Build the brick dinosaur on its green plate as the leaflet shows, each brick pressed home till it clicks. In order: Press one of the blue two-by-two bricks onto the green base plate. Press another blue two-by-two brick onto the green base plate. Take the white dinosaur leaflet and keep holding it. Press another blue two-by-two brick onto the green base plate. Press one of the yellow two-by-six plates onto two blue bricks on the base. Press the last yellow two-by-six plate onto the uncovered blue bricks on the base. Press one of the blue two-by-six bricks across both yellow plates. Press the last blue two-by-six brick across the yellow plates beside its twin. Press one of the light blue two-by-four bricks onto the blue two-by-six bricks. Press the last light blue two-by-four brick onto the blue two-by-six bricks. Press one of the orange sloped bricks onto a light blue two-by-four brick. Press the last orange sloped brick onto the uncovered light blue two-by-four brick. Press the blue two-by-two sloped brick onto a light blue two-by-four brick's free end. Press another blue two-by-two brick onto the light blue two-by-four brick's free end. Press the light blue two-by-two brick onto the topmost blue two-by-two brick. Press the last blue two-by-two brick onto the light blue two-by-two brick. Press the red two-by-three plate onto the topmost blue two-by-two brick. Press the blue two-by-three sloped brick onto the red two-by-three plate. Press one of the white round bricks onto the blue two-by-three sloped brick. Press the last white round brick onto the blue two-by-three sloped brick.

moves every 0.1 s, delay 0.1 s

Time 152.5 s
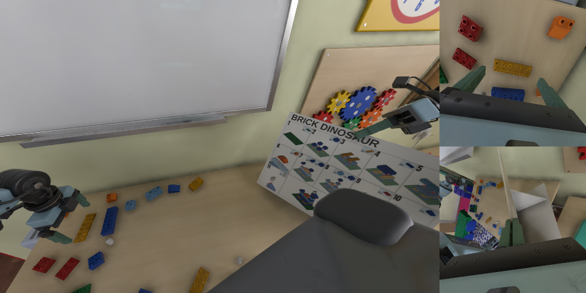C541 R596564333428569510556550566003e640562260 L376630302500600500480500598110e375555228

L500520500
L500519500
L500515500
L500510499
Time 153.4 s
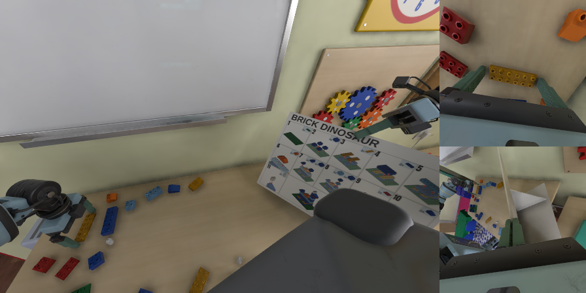C541 R596564333428569510556550566003e640562260 L376640302500600500479500598110e376561229

L500500500500500500460
L500500500500500500460
L500500500500500500490
L500500500500500500490
L500500500500500500490
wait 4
L500490500
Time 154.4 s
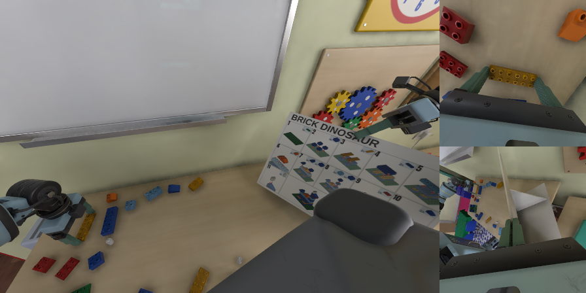C541 R596564333428569510557550566003e640562260 L376640302500600500479500598095e377561229

L500481498
L502477492500499500500
L506480483500498500500
L510486471500496500500
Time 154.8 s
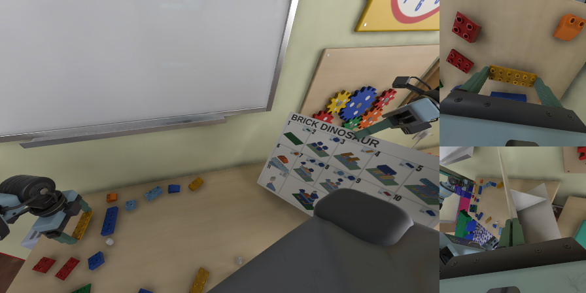C541 R596564333428569510556550566003e640562260 L377634301500600500479500598095e375557227

L514494460500495499500e484491466
L516498455500495499500
L517498453499495499500
L517498453499494500500
